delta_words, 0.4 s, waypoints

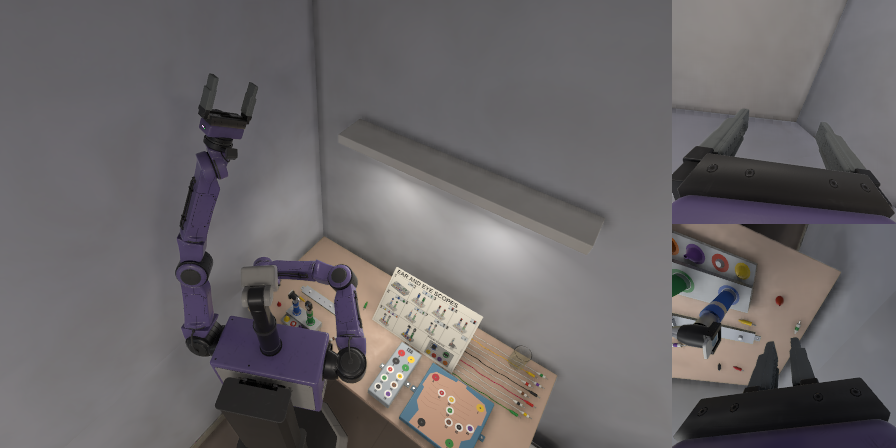R -283 1404 952, 4 96 29, -99 0 14, 21. L -237 417 828, 38 -87 29, 66 48 57, 94. Base. Camera 1577, -1 73 68, 100 1 0

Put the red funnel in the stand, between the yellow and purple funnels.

R right 2 down 142 away 1 L left 1 away 2 tipaway 0 B500500500
